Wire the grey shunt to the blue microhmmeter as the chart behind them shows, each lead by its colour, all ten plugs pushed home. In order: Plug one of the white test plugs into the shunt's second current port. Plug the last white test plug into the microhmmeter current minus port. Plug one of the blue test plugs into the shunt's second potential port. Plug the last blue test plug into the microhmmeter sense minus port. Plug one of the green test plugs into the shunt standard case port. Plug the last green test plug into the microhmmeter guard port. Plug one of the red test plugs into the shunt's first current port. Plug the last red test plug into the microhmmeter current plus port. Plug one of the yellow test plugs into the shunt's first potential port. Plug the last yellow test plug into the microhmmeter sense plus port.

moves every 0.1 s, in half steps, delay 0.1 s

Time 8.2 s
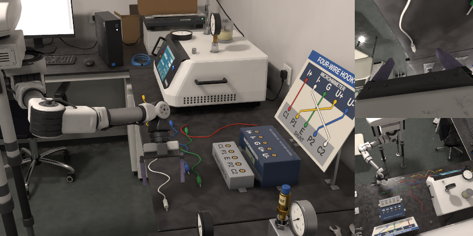C524 R487686524510582444598500517110e409619504

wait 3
R500500500500500500460
R500500500500500500460
R500500500500500500460
hold
R500500500500500500460
R500500500500500500460
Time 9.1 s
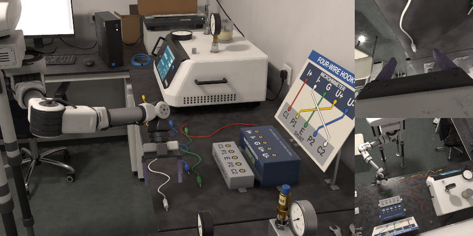C524 R487686524510582444598500517089e409619504

R500500500500500500460
R500500500500500500460
R500500500500500500470
hold
hold
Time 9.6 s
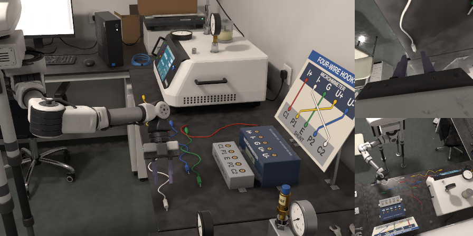C524 R487686524510582444598500517029e409619504

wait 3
R502510490
R502524480502500500500
R502540470
R503546466502500500500
R503540472
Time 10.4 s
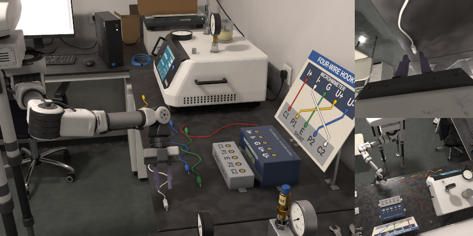C524 R487690520510583445598500517027e408621504

R501528484
R502522490
R502520492
R501518494
R500514498
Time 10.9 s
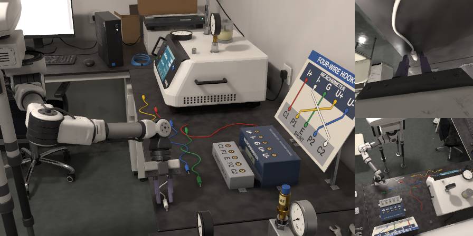C524 R488698516509583445598500517027e407625503

R500514498
hold
hold
R500514498502500500473
hold
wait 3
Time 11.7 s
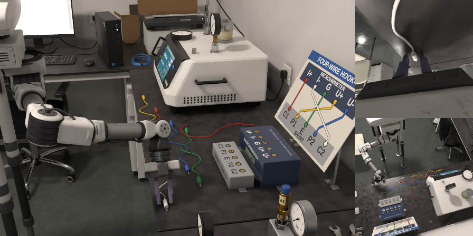C524 R488698516510583445598500517027e407625503

hold
hold
hold
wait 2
R504504478
R509494455
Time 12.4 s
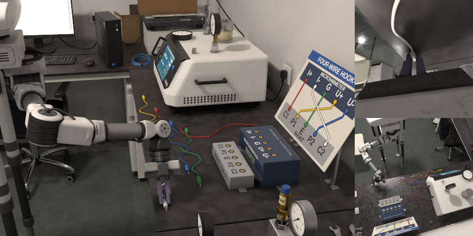C524 R488698516510583445598500518011e407625503

R513476425
R518458416500502498500e474482489
R534446429507510483500
R550444461515520466500
R559450499524530452500
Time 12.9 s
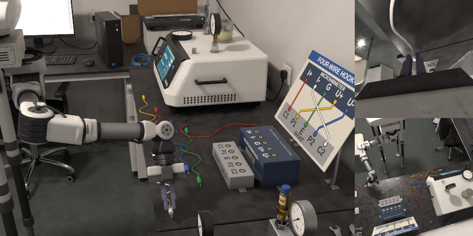C524 R494690498513584448599492512011e402622501

R559458530531534445500
R558466546538536442500
R557470552541538445500
R558472558545538448500
R559472562548536450500e504568509
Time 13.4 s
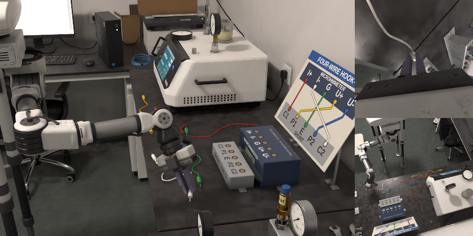C524 R509680507541585466582450471011e399629500

R559472562553536455500e504568511
R559474564557534458500e511566516
R559476564558532462500
R560478567560532465500
R564480567563530467500
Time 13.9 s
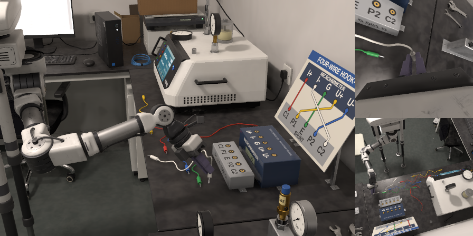C524 R525673524564576491545453424011e401646503

R567482566565526472500
R573488567564522476500
R579494566559520481500
R575506553541512488500
R566516535520506494500
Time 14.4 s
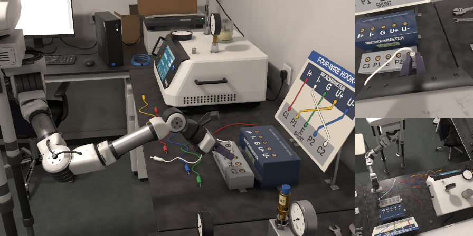C524 R543670541579560513519496402011e411660514

R548516517
R527512507
R510506502
hold
hold
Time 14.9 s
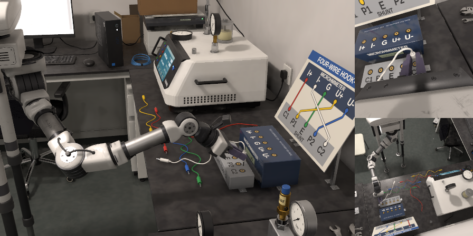C524 R552673545580558514518500402011e419661519

hold
hold
hold
hold
hold
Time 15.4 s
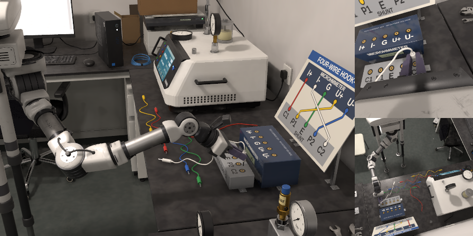C524 R552673545580558514518500402011e419661519

hold
R501510506502500498500
R500518510
R500522510502502498500
R499520506
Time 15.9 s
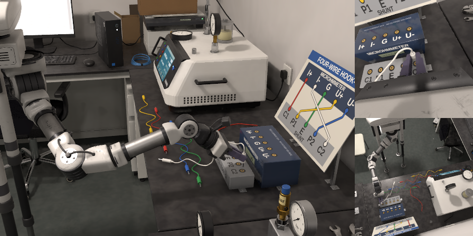C524 R552675546581557515518501402011e418663520

R499518504
R500514500
R500512500
R500510500
R500510500
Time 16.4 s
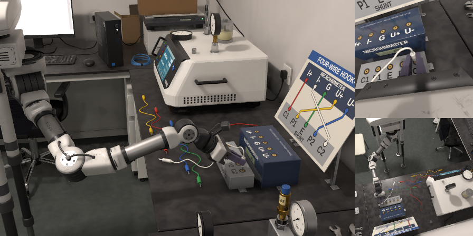C524 R552679547581557515517501401011e418665521

R500512500
hold
hold
hold
R502514500
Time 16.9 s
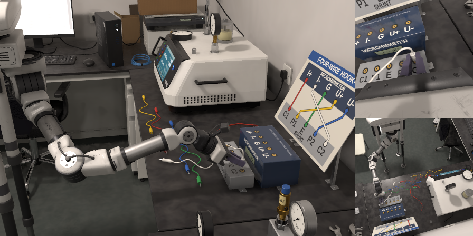C524 R552680547581556515517501401011e417666521

R502524500
R502532500
R502532500
R502534500
hold
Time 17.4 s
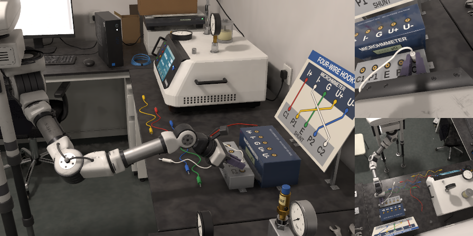C524 R552683547582555515517501401011e416668522

R502526500
hold
hold
R502512500
R502500500
R502496500
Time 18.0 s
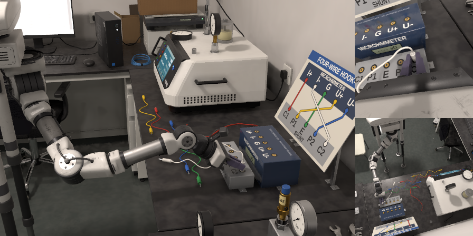C524 R552684547582555515517501401011e416669522

hold
hold
R500496500500500498516
hold
hold
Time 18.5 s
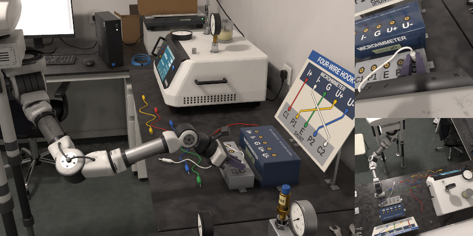C524 R552684547581557515517501401011e417667522

hold
hold
hold
R500502500
hold
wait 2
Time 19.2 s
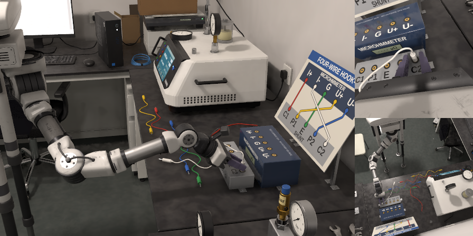C524 R552683547581556515517501401027e417668522

Re501474484
Re500452469
Re501438464
Re502436468
R500500500e503434472
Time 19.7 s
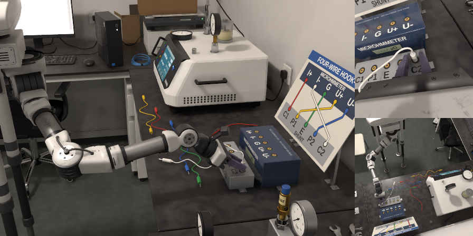C524 R552683547582556514517501401027e417660517

Re505432476
R498502500500500502500e505440483
Re502462490
hold
hold
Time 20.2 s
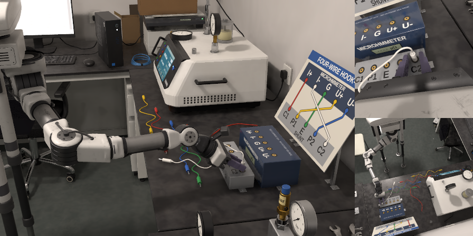C524 R552683547581557514517501401027e418645512

hold
R480486496
R458472496
R431460497503500507500
R415462506505500515500
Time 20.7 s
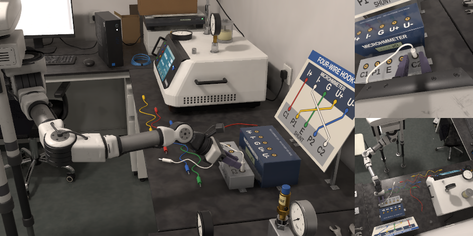C524 R546679546581557514517501401027e414644509

R419478517510502532500
R433498532515504548500
R443508540516504556500
R447512541513506558500
R450512539511508557500
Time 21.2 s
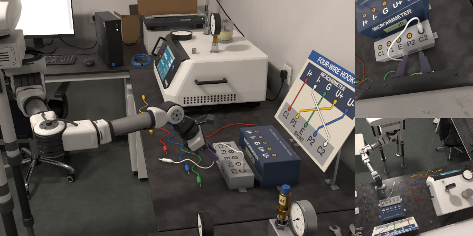C524 R528676552557580519510516402027e410634505

R452512540511508557500
R452512540509508559500
R452512540507510558500
R452512540503512558500
R452512540501512557500
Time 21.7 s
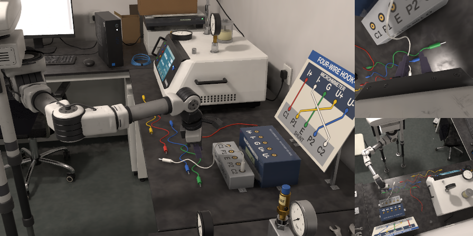C524 R515680562513596524491525404027e422626512

R454510538497510558500
R454510538495510558500
R454510538493510556500
R454510536493510556500
R459510533493508548500e543502553
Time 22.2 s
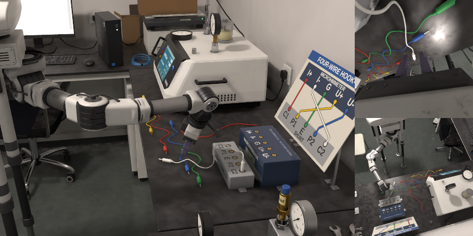C524 R502682572466592521471511405027e437624525

R466512530493506537500e529494540
R474512519494504521500e516496521
R481512513e502504502
R491506506500500502500e499500496
hold
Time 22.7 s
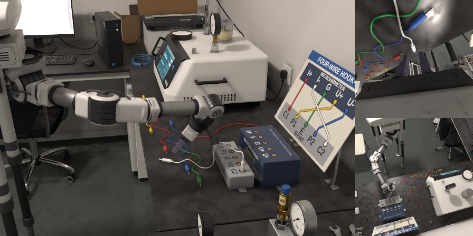C524 R495685578447583519466500406027e443625534

hold
hold
R500502500
hold
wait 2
R491510504
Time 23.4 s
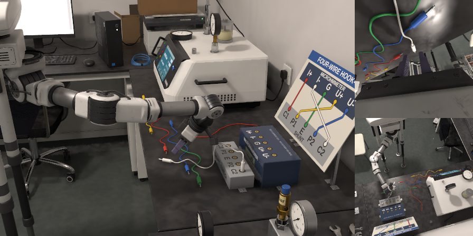C524 R495686578447582519466500406027e443624534

R480522508
R469538512
R465544514
R473540511
R485528505
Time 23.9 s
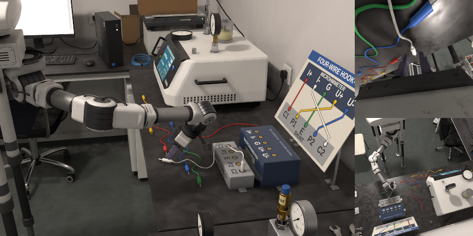C524 R489694581447582519466500406027e440628530

R491522504
R491520504
R493518503
R498514500
R500510500
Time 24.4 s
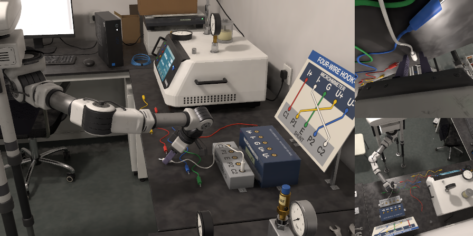C524 R486698582447582519466500406027e439630529

R500510500500500500473
hold
hold
hold
hold
hold
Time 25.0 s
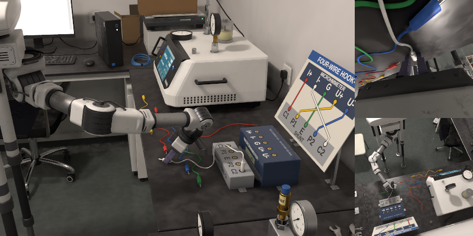C524 R486698581447582519466500406012e439631529

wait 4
R500488502
R504464503500500498500
R526442501502498488500
R553436500505496476500
R573444500507494463500
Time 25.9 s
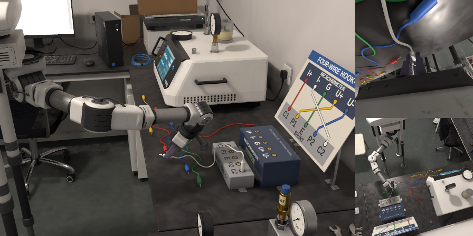C524 R488692582449584519467502406011e439627529

R580456499509492455500
R582460500508490451500
R582462500506490450500
R584464500504490450500
R584464500502490449500
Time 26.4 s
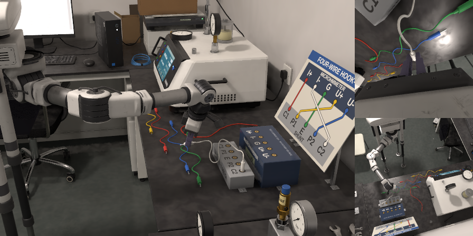C524 R509680582483596522478519404011e438619527

R584464500500490449500
R584464500500490449500
R584464498498490449500
R586464498494490448500
R586466500491490449500
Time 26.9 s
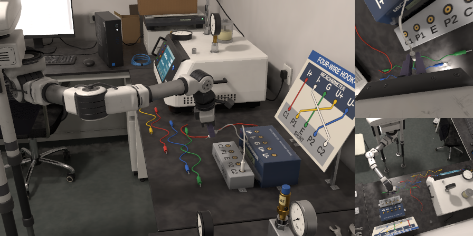C524 R531670582524594523497524403011e436616526

R586466500491492449500
R586468498491494449500
R586470498490494449500
R588474499487494451500
R590478499485496452500
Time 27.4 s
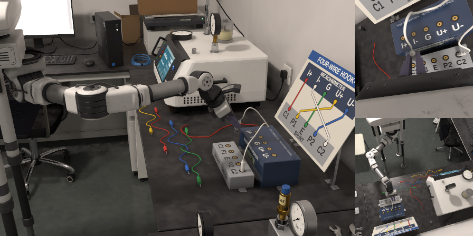C524 R553661581562576519513513402011e437616527

R581490501489498463500
R569504503492498476500
R546514503496500487500
R524518501
R508512500
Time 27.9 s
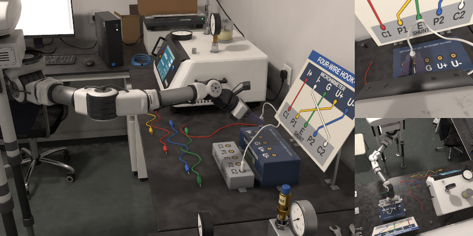C524 R572659582580558515518500402011e443621534

hold
hold
hold
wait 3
R501508506
R500518512498500498500
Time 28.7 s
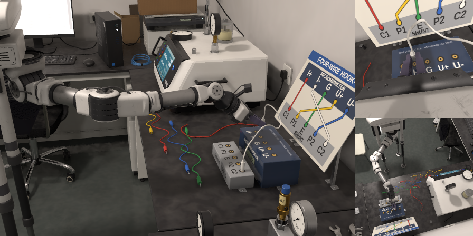C524 R573661582581557515518500402011e444622535

R500524512
R498522508
R499516504500498500500
R500512502
R500512500
